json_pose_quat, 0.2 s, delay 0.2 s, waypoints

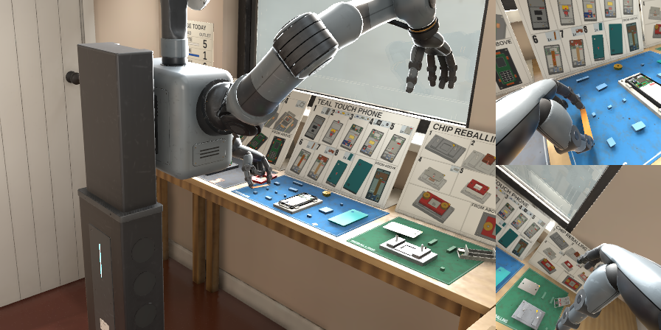R 466 -421 437, 1 0 -100, 100 0 1, 96, tips 17 -13 122, 29 106 123, 6 107 125, -18 107 121. L 483 150 23, -10 -49 -87, -99 8 7, 33, tips 17 -11 124, 26 -78 125, 6 -44 68, -13 -41 61. Base. Camera -720 -1128 667, 63 70 -32, 75 -66 3
{"right": {"position": [0.466, -0.421, 0.437], "rotation": [0.002, 0.706, 0.708, 0.003], "gripper": 0.096, "thumb": [0.017, -0.013, 0.122], "index": [0.029, 0.106, 0.123], "middle": [0.006, 0.107, 0.125], "ring": [-0.018, 0.107, 0.121]}, "left": {"position": [0.483, 0.150, 0.023], "rotation": [0.210, 0.662, -0.704, 0.149], "gripper": 0.033, "thumb": [0.017, -0.011, 0.124], "index": [0.026, -0.078, 0.125], "middle": [0.006, -0.044, 0.068], "ring": [-0.013, -0.041, 0.061]}, "base": [0.000, 0.000, 0.000]}

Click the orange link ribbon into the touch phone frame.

{"right": {"position": [0.467, -0.421, 0.437], "rotation": [0.000, 0.707, 0.707, 0.000]}, "left": {"position": [0.483, 0.150, 0.027], "gripper": 0.018, "thumb": [0.017, -0.016, 0.124], "index": [0.026, -0.073, 0.124], "middle": [0.006, -0.044, 0.066], "ring": [-0.013, -0.042, 0.059]}}
